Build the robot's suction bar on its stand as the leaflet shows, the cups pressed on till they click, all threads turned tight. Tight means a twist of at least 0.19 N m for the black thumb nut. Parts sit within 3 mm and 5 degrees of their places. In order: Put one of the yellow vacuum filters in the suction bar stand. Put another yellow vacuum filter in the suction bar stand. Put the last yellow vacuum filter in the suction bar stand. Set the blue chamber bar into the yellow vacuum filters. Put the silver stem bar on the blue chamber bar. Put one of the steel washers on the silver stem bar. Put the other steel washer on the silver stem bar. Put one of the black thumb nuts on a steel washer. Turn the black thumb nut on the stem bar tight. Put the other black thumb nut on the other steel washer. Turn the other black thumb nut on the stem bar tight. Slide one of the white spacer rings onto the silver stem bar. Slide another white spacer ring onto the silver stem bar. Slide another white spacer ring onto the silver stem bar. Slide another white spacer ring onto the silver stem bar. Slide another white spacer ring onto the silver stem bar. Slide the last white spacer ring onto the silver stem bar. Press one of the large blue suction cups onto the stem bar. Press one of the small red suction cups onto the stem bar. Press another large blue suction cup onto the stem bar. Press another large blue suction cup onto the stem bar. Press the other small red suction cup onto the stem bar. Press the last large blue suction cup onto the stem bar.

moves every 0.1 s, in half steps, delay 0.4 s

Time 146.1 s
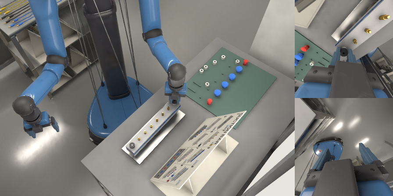C557 R373769372500600500405500470094e381733448 L519777418500600500401500510024e492735491

hold
hold
hold
hold
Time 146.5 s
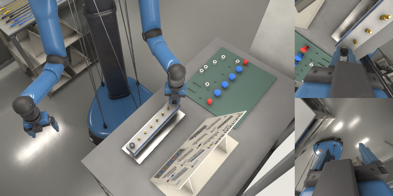C557 R373769373500600500405500470094e381733448 L519777418501600499401501511024e492735492

hold
L501498502500522500500
L499498503500548500500
L499500503500576500500
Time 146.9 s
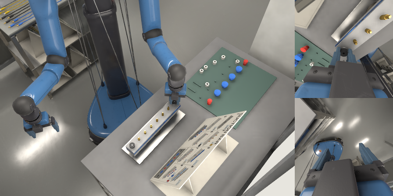C557 R373769372500600500405500470094e382733448 L519777418500600500401500511024e492735491

L498500501500598500500
L498500501500606500500
L498500501500608500500
L499500503500610500500
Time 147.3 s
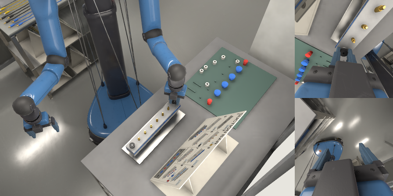C557 R373769372500600500405500470094e381733448 L519777418500600500410500543024e491735492

L499500503500610500500
L499500503502610499500
L499500503500610500500
L499500503500610500500
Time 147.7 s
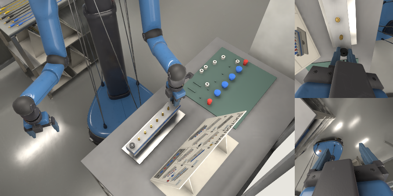C557 R373769372500600500405500470094e382733448 L519777418500600499470501595024e492735492

L499500503500606500500
L499500503500586500500
L499500503500562500500
L499500503500534500500
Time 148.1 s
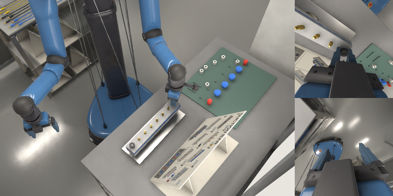C557 R373769372500600500405500470094e381733448 L519777418500600499541501591024e492735492

hold
hold
L500500504502500499510
L500500504502500499509
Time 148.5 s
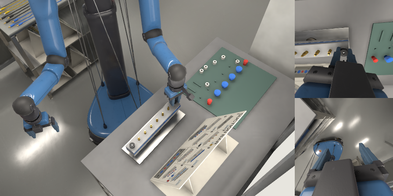C557 R373769372500600500405500470094e381733448 L519777418500600499584500554024e492735492

hold
hold
L499498503500498500500
hold
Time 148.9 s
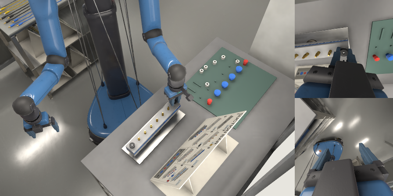C557 R373769372500600500405500470094e381733448 L519777418500600500586500552024e492735492

L500500500500496500500
L500500500500478500500
L500500500500454500500
L500500500500428500500
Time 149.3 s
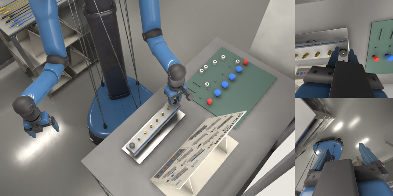C557 R373768372500600500405500470094e382733448 L519777418500600500585500552033e491735492

L500500500500408500500
L500498500500398500500
L500498500500396500500
L500500500500396500500
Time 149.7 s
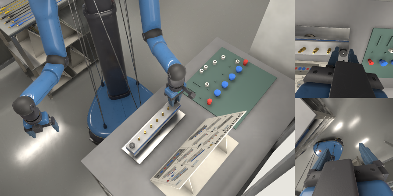C557 R373769372500600500405500470094e381733448 L519777418500600500570500571033e491735492

L500500500500398500500
L500500500500398500500
L500500500500396500500
L500500500500396500500
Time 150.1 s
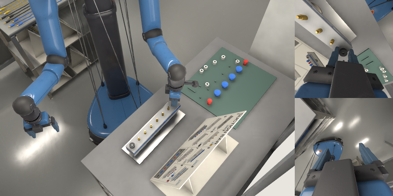C557 R373769372500600500405500470094e381733448 L519777418500600500501500600033e492735492

L500498500500396500500
L498498501500396500500
L498500501500398500500
L501500502500398500500
